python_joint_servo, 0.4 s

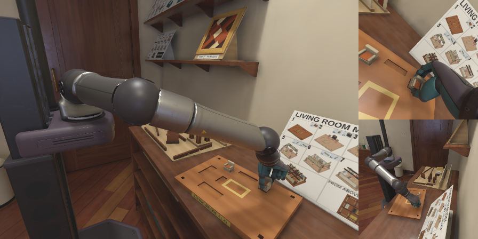R joints 72 89 66 60 -51 38 -42, 597 -384 51, 1 0 -100, 98 19 1, 26, tips 15 26 124, 24 67 125, 6 67 125, -10 42 56, -22 42 51. Torso joints 693. Base. Camera 71 -690 460, 46 83 -32, 88 -48 2
arm.servo_j([1.258, 1.548, 1.152, 1.041, -0.886, 0.667, -0.728])
arm.gripper.move(0.026)
arm.move_thumb(0.015, 0.026, 0.124)
arm.move_index(0.024, 0.067, 0.125)
arm.move_middle(0.006, 0.067, 0.125)
arm.move_ring(-0.010, 0.042, 0.056)
arm.move_little(-0.022, 0.042, 0.051)
torso.move(0.693)
base.move(0.000, 0.000, 0.000)

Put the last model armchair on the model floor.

arm.servo_j([1.251, 1.561, 1.139, 1.035, -0.891, 0.649, -0.726])
arm.gripper.move(0.011)
arm.move_thumb(0.016, 0.040, 0.121)
arm.move_index(0.023, 0.061, 0.124)
arm.move_middle(0.006, 0.061, 0.123)
arm.move_ring(-0.011, 0.043, 0.056)
